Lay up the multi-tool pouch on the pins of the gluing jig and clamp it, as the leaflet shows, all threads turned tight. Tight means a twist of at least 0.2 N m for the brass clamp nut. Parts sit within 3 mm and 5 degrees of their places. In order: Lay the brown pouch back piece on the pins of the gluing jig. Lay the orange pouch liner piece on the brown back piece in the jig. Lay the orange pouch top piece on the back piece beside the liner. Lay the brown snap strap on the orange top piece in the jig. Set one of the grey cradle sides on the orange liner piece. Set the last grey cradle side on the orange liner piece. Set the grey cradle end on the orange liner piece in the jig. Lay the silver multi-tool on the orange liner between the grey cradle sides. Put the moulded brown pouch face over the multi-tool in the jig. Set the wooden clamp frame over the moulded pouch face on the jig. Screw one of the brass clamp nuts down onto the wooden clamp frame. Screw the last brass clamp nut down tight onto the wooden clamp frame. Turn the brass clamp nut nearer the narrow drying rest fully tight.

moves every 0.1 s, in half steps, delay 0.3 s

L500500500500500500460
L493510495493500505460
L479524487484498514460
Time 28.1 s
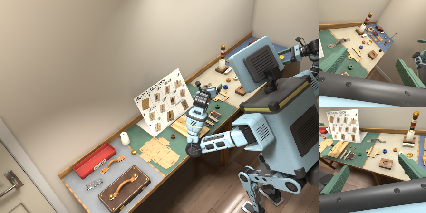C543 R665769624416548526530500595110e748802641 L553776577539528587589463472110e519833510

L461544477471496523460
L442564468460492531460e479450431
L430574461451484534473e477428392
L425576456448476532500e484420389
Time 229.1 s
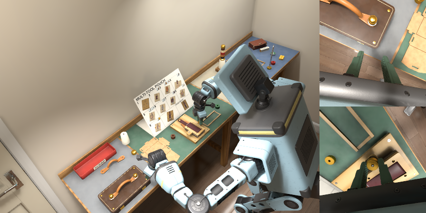C543 R533842565500600500531499405025e597777610 L454826462471594520555500583041e513781388

R509506491
R507506491
hold
R505506495
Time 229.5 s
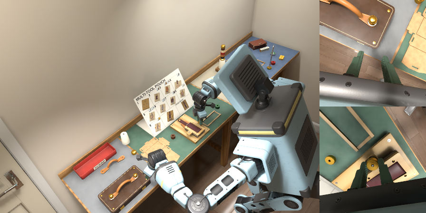C543 R533842565500600500530500405025e597777610 L454826462471594520555500583041e513781388

R502506496498498498500
R500506498
R500506500
R498506502
hold
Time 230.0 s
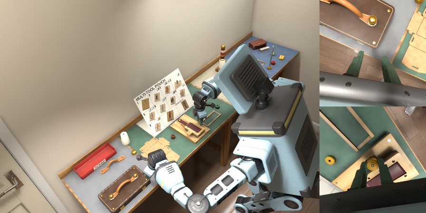C543 R533842565500600500531500405025e597777610 L454826462471594520555500583041e513781388

R500504502
hold
R500506500
hold
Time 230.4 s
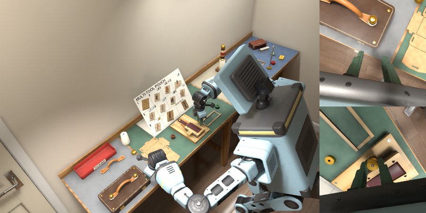C543 R533842565501600500531499405025e597777610 L454826462471594520555500583041e513781388

R498504500
R496504498
R497506496
R495504495
R493504493
R498500500500500500500
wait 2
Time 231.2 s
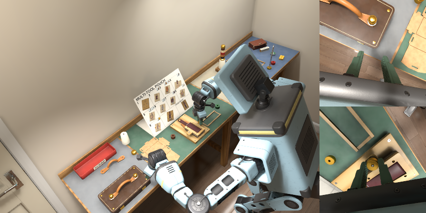C543 R533842565501600500531500405025e596777609 L454826462471594520555500583041e513781388

hold
hold
R498500500500546502500
R498500500500590502500
R498500500500608502500
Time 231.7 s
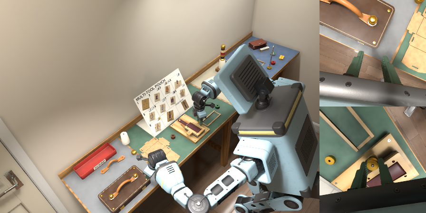C543 R533842565502600500531500405025e596777609 L454826462471594520555500583041e513781388

R498500498500610500500
R498500498502610500500
R498500498502610500500e500496500
R498500498502610502500
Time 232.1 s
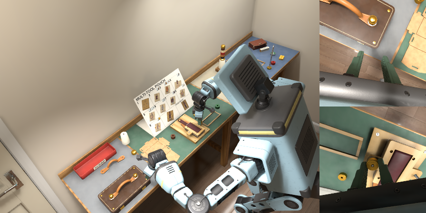C543 R533842565501600500468500405025e596778610 L454826462471594520555500583041e513781388

R499500496502610502500
R497500496500608502500
R497500496500608502500
R497500496500610502500
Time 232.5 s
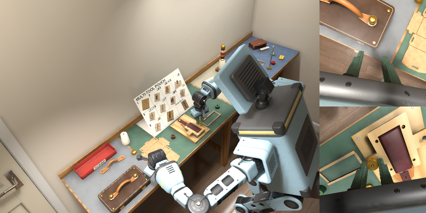C543 R533842566501600500405501468025e596778610 L454826462471594520555500583041e513781388

R497500496500610502500e500498500
R495500495500610502500
R495500495502610502500
R494500497502610502500
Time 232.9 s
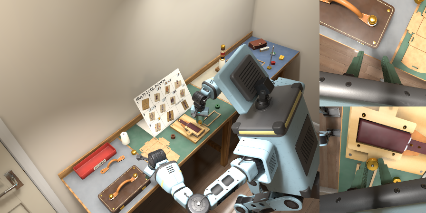C543 R534842566502600500412501548025e597779610 L454826462471594520555500583041e513781388

R494500497500608502500
R494500497502610502500
R494500497502610502500e500498500
R494500497501610504500
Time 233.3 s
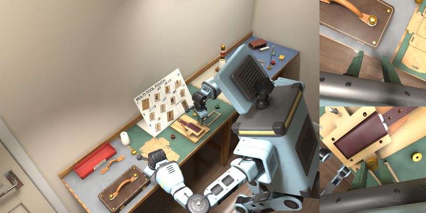C543 R534842565502600500465501594025e596779610 L454826462471594520555500583041e513781388

R494500499502610502500
R494500499502610502500
R494500499502610502500
R494500499502610502500
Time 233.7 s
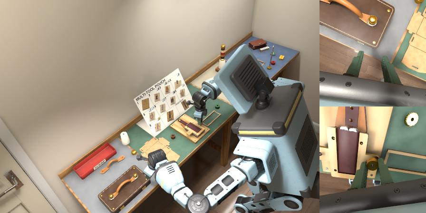C543 R534842565502600500545500589025e597780610 L454826462471594520555500583041e513781388

R494500499502610502500e496498498
R496500499502608500500
R496500499502608500500
R496500499502610502500
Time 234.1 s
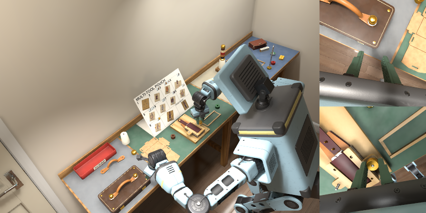C543 R534842565501600499596499528025e597781610 L454826462471594520555500583041e513781388

R496500499502602502500
R496500499500564502500
R498500500500524500500
hold
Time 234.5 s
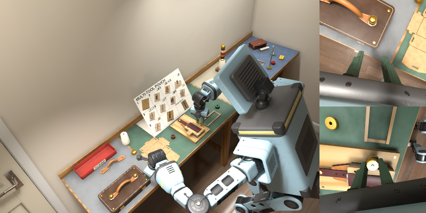C543 R533842565501600500582499442025e597782609 L454826462471594520555500583041e513781388

hold
R498500500500454502510
R498500500500406500500
R498502500498388500500e498490500
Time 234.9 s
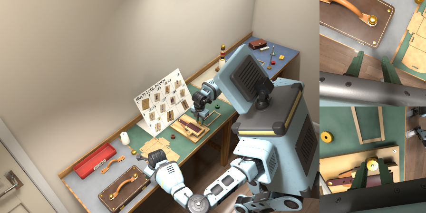C543 R533842565502600500575499434025e597783609 L454826462471594520555500583041e513781388

R500502498498388500500
R500500500500388500500
R500498500500388500500
R500500500500390500500
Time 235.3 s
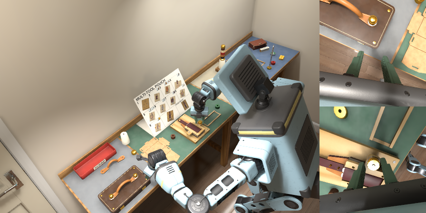C543 R533843565501600499600499504035e597781609 L454827462471594520555500583041e513781388

R500500500498390500500
R500500500498388500500e500492500
R500500500500388500500
R500500500500388500500
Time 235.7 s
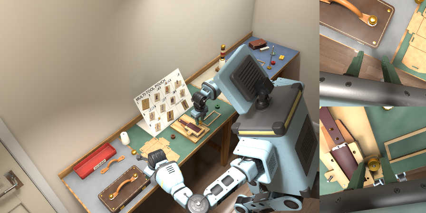C543 R533842565501600500564500577035e596781609 L454826462471594520555500583041e513781388

R500500500498388500500
R500500500498390500500
R500500500500390500500
R500500500500388500500e498490500
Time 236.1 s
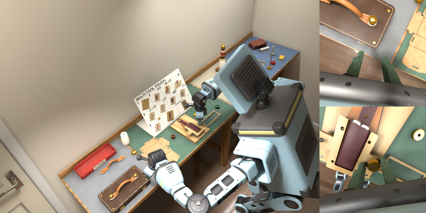C543 R533842565501600500486501599035e596780609 L454826462471594520555500583041e513781388

R500500500500388500500
R500500500498388500500
R500500500498388500500
R500500502500390500500
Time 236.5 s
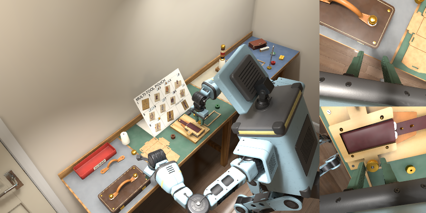C543 R533842565501600500423501564035e596779609 L454827462471594520555500583041e513781388

R500500500500390500500
R500500500500388498500e500492500
R500500500500388498500
R500500500498390500500
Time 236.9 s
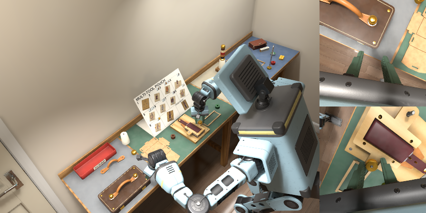C543 R533842565501600500403501476035e596779610 L454826462471594520555500583041e513781388

R500500500498390500500
R500500500500388500500
R500500500500388500500
R500500500500388500500e500492500
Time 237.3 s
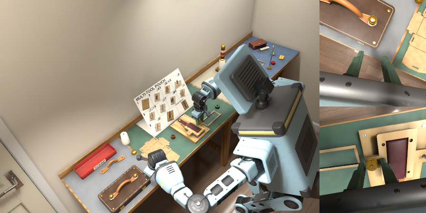C543 R533843565501600500453500412035e596778610 L454826462471594520555500583041e513781388

R500500500498396500500
R500498500500436500500
R500500500500478500500
R500500500
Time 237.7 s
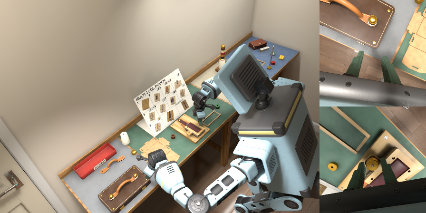C543 R533842565501600500533499405035e596777609 L454826462471594520555500583041e513781388

hold
R500500500500508500485
R500500500500546500500
R500500500500588500500
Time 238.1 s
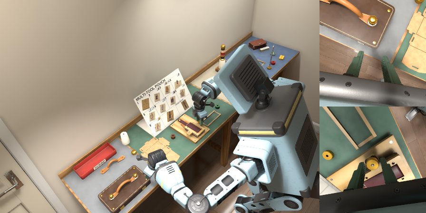C543 R533842565501600500542499409035e596777610 L454826462471594520555500583041e513781388

R500500500500608500500
R500500498500610500500e500498500
R500500498500612500494
R500500498500612500500
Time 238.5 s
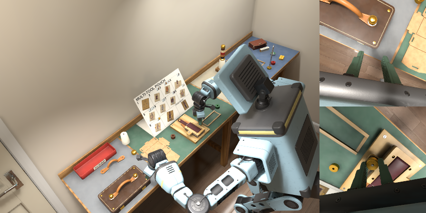C543 R533842565501600500488500401025e597778610 L454826462471594520555500583041e513781388

R501500496500610500500
R501500496500610500500
R499500494500612500500e496498498
R499500494500612500500
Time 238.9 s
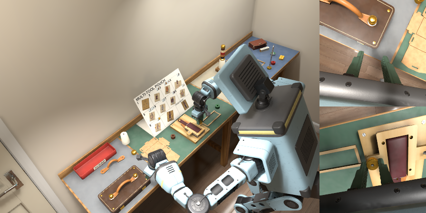C543 R533842566501600500425500434025e597778610 L454826462471594520555500583041e513781388

R497500494500610500500
R497500494500610502500
R495500493500612502500
R495500495500612502500
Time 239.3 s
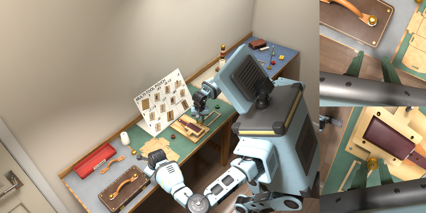C543 R534842566501600500401501512025e597778610 L454826462471594520555500583041e513781388

R495500495500610502500e496500498
R493500495502610502500
R492500497502612502500
R492500497501612504500
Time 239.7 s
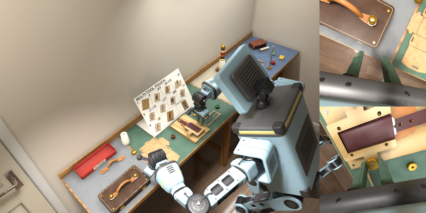C543 R534842566502600500451501587025e597779610 L454826462471594520555500583041e513781388

R492500497501612504500
R492500499501612504500
R492500499502612502500e496498498
R492500499502612502500
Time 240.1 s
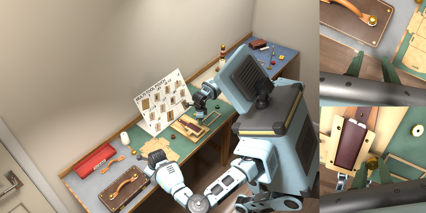C543 R534843565502600500532500595025e597780610 L454826462471594520555500583041e513781388

R494500501502610502500
R494500501502610502500
R494500501502612502500
R496500501502612502500
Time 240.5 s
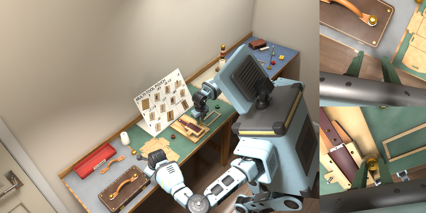C543 R534843565502600499592499540025e597781610 L454826462471594520555500583041e513781388

R496500501502612500500e498500498
R496500501502604500500
R498500502502566500500
hold
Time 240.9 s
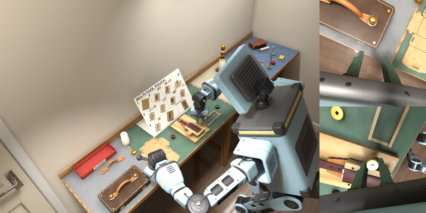C543 R533843565501600499595499468025e597782610 L454826462471594520555500583041e513781388

hold
hold
R498500500500454502510
R498500500500406502500
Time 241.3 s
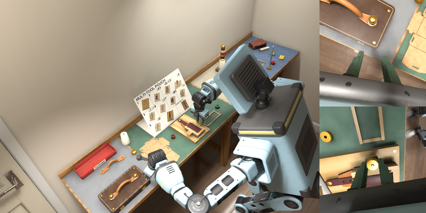C543 R533843565502600500575499434025e597782609 L454826462471594520555500583041e513781388

R498500502500388500500
R500500500500388500500
R500500500498390500500e500490502
R502500500500390500500
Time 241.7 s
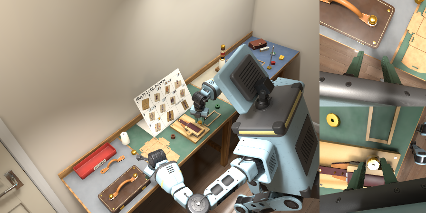C543 R533843565501600500599499483035e597782609 L454826462471594520555500583041e513781388

R500500500500388500500
R500500500500388500500
R500500500498388500500
R500500500498388500500
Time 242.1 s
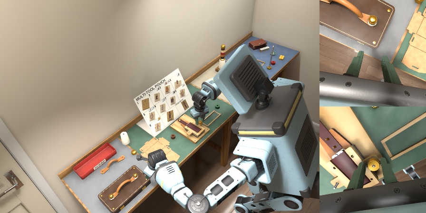C543 R533843565501600500585499553035e597781610 L454826462471594520555500583041e513781388

R500500500500390500500e500492500
R500500500500390500500
R500500500500388500500
R500500500500388500500
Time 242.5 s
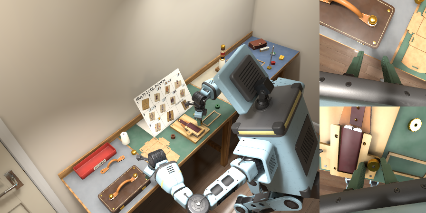C543 R533843565501600499517500599035e597780610 L454826462471594520555500583041e513781388

R500500500498388500500
R500500500498390498500e500492500
R500500500500390498500
R500498500500388500500
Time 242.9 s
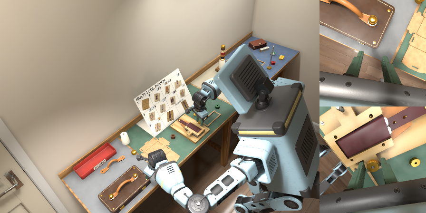C543 R533843565501600500430501572035e597779610 L454826462471594520555500583041e513781388

R500500500498388500500
R500500500498388500500
R500502500500388500500
R500502500500390500500e498492500
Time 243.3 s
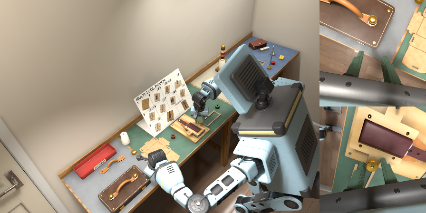C543 R533842565501600500400501496035e596778609 L454826462471594520555500583041e513781388

R500500500498390500500
R500498500498388500500
R500498500500388500500
R500500500500388500500
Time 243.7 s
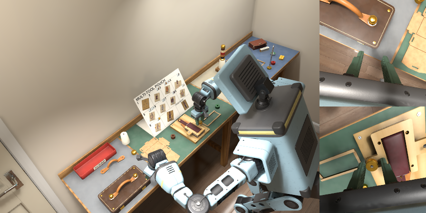C543 R533843565501600500436500423035e596778609 L454827462471594520555500583041e513781388

R500500500500388500500
R500500500500396500500e500492500
R500500500500436500500
R500500500500478498500
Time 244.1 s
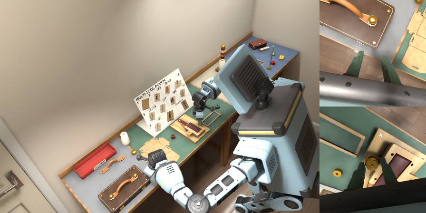C543 R533843565501600500514500401035e596778610 L454826462471594520555500583041e513781388

hold
R500500500500500500500
R500500500500508500485
R500500500500548500500
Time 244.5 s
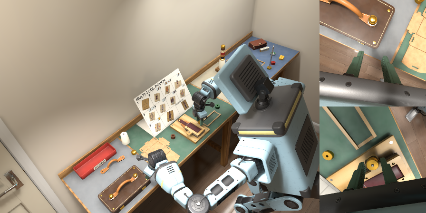C543 R533843565501600500542499409035e596777609 L454826462471594520555500583041e513781388

R500500500500588500500
R500500500500606500500
R500500500502610500500
R500500498502612500494
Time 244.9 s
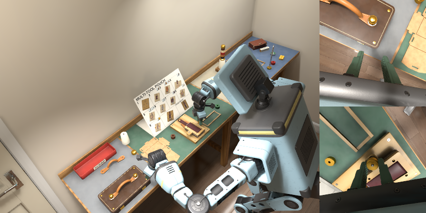C543 R533843565501600500509500400025e596777609 L454826462471594520555500583041e513781388

R500500498502612502500e500498500
R499500496500612502500
R499500496500612500500
R499500496500612502500
